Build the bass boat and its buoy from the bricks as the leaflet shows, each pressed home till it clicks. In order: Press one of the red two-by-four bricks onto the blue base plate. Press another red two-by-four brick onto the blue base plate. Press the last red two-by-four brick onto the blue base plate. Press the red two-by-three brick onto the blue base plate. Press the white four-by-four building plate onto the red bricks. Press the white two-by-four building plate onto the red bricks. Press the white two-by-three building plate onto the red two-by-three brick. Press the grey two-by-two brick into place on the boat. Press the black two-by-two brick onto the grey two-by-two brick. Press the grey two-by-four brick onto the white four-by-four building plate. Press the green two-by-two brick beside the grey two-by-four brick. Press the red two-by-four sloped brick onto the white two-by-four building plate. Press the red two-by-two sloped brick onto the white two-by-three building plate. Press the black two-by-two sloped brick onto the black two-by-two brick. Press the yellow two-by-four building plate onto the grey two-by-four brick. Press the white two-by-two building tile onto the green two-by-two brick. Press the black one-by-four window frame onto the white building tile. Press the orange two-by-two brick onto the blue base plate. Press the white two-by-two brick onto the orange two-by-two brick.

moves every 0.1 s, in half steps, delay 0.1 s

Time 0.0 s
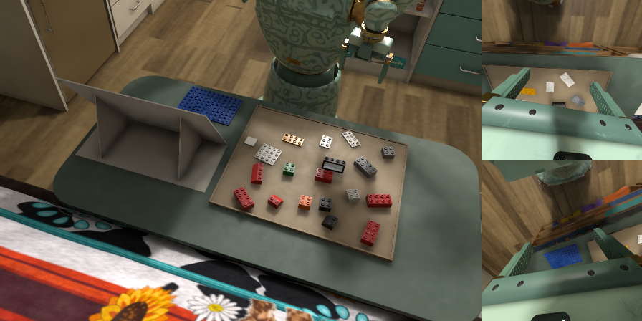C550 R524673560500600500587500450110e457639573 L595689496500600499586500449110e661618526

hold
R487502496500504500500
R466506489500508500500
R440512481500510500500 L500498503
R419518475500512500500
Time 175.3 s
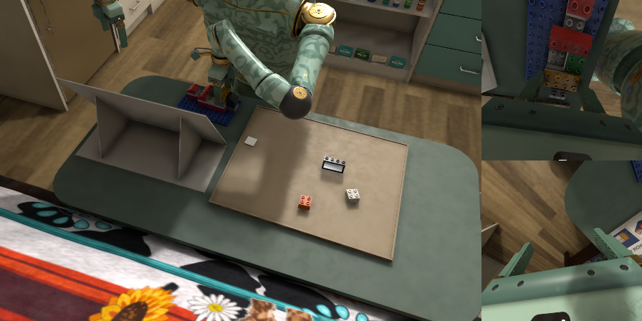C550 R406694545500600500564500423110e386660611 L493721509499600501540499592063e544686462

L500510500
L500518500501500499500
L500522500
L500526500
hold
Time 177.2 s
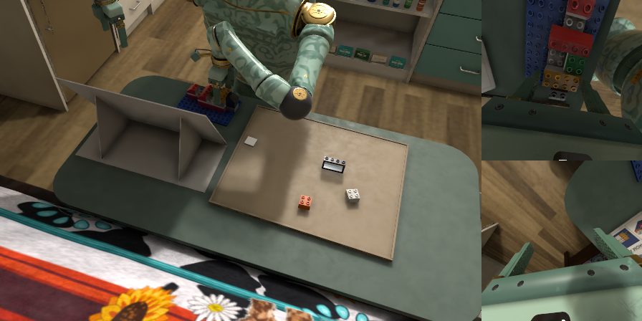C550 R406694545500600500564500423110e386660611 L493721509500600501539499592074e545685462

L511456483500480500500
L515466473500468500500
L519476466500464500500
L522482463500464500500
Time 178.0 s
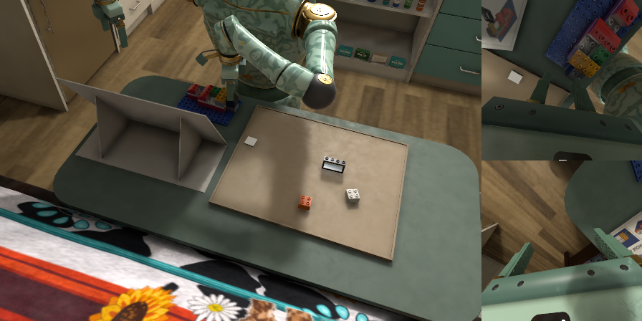C550 R406694545500600500564500423110e386660611 L500711496499600501495499600040e561672458

L522498460499462499500
L522498460499462499500e541498501
L522500460500464500500
L525500460500464500500
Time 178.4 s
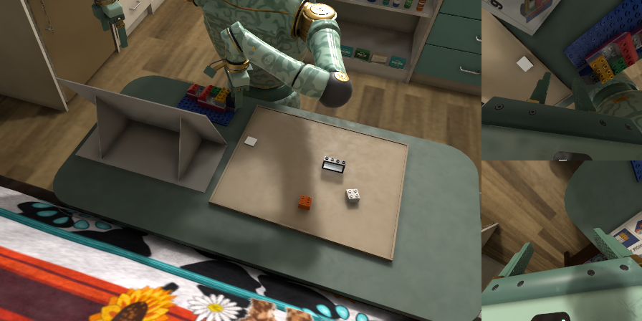C550 R406694545500600500564500423110e386660611 L505710487499600501467499595040e571671458

L523502459499464499500
L522506460499464499500
L521508461499464499500
L522512463500464500500
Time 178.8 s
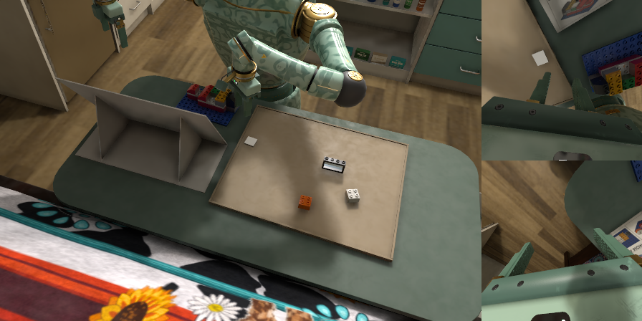C550 R406694545500600500564500423110e386660611 L510712478500600501443499582040e579671458

L521518464499464501500
L521524467497462500500
L516530471499462499500
L512536479500464500500
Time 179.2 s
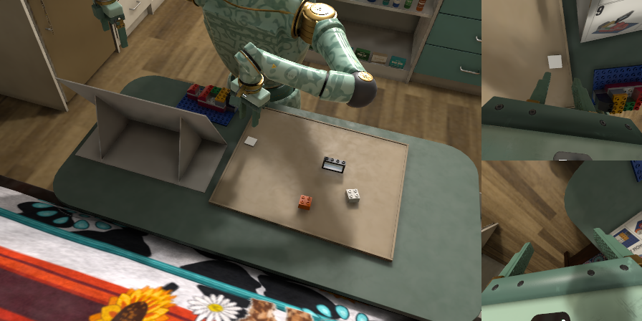C550 R406694545500600500564500423110e386660611 L515716470500600500422500563040e586673460

L508538486500470500500
L506536494500476500500
L501522499500484500500
hold
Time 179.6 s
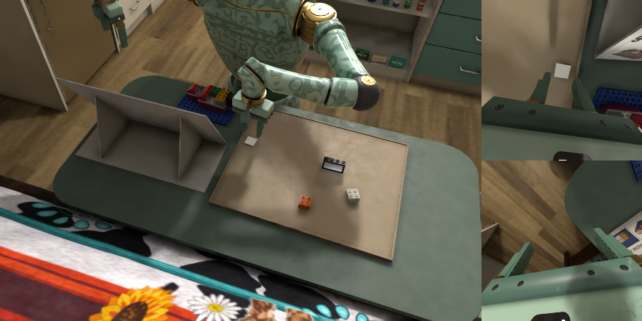C550 R406694545500600500564500423110e386660611 L516724467500600501411500545040e588677460

hold
hold
L500510500
L499522501
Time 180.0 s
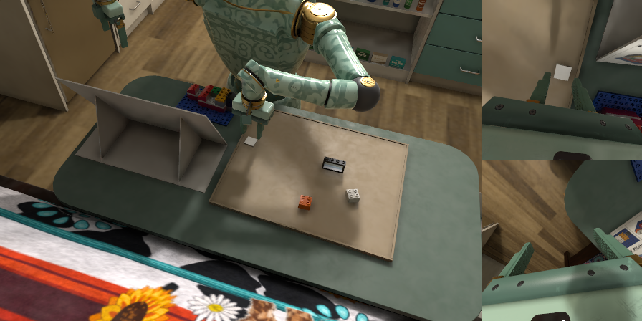C550 R406694545500600500564500423110e386660611 L516725467500600501410500544040e588677460

L499528501
L499528501
L500524503
L500516503
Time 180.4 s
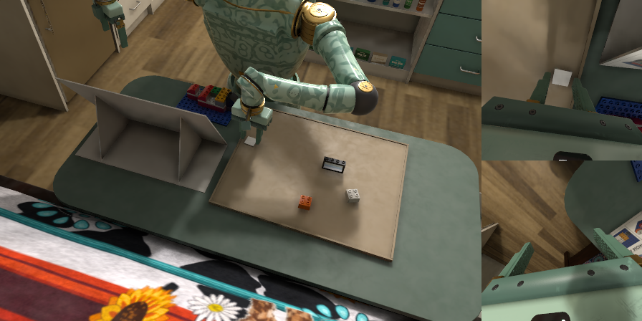C550 R406694545500600500564500423110e386660611 L516731467500600501410500543040e587681461

L501506501
L504500499
hold
L504500499
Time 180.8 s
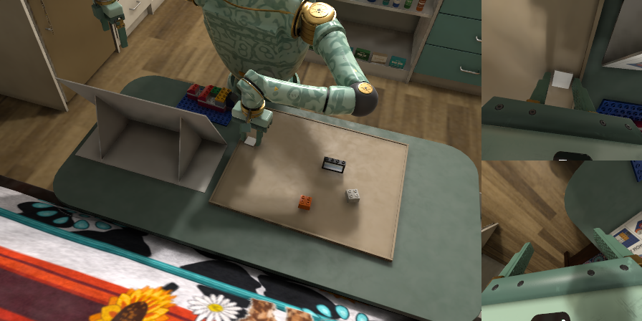C550 R406694545500600500564500423110e386660611 L516732467500600501410500544040e588682461

L504502499
L503502500
hold
L500500503500500500460
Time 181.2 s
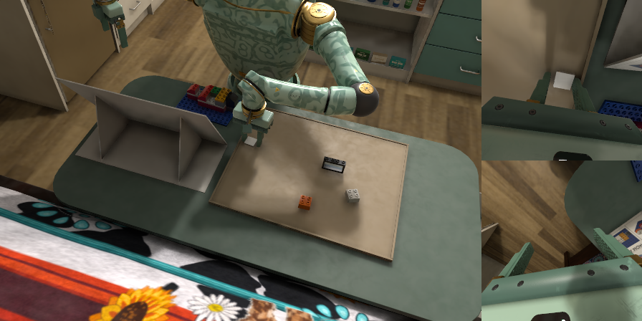C550 R406694545500600500564500423110e386660611 L517733467500600501410500544040e588682461

hold
hold
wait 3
L500476503499510501500
L499452504499520501500
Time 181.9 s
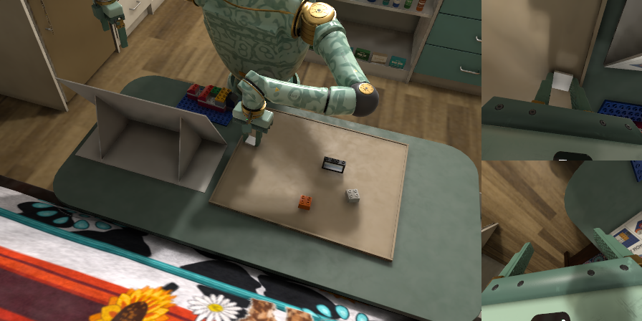C550 R406694545500600500564500423110e386660611 L516733467500600501410500544031e588681461

L494440509499530499500
L490440516500536497500
L486446526501538499500
L482452533500536500500
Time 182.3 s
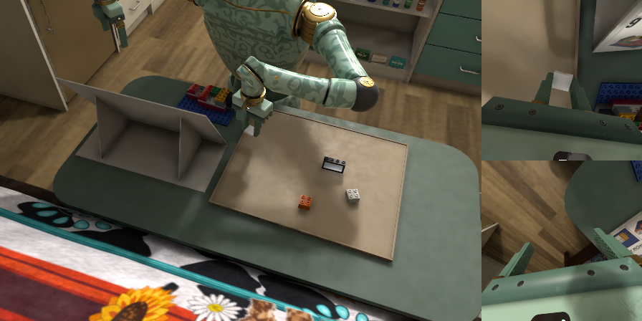C550 R406694545500600500564500423110e386660611 L515720470500600500423500564031e585674460

L478460540500536500500
L474470547501538499500
L471480550501538499500
L470486551500538500500
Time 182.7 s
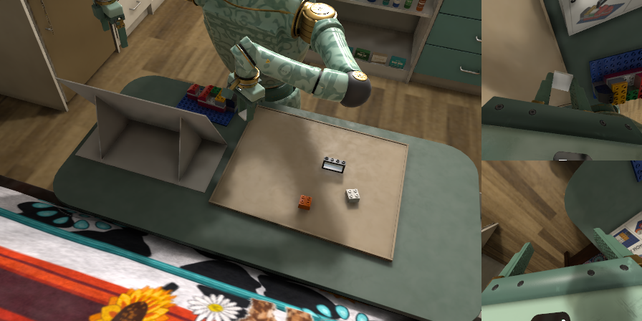C550 R406694545500600500564500423110e386660611 L509712479501600500444500583031e575670458

L470492554501538501500
L470496554501538501500
L470498554500538500500
L468498556500538500500
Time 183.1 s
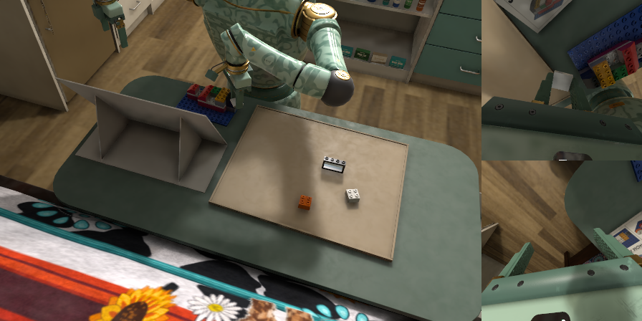C550 R406694545500600500564500423110e386660611 L503711491500600500470500596031e563670458

L468498556500536500500
L470500554501536501500
L470502554501538501500e437518511
L468506553500538500500
